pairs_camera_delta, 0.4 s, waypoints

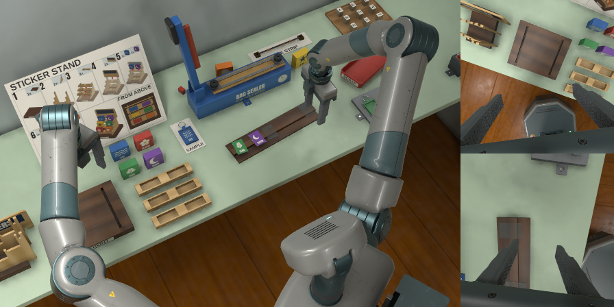R 263 -130 2009, 2 55 83, 44 74 -50, 68. L -367 73 1608, 1 56 83, 55 -70 46, 128. Base. Camera 1692, -1 -55 -83

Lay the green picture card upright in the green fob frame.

R: position x=-154 y=+49 z=-28 rotation rx=-0.3 ry=+0.0 rz=+1.3 | L: position x=+0 y=+0 z=+0 rotation rx=+0.0 ry=+0.1 rz=+0.0 | base forward=+0 left=+0 turn_left=+0.0
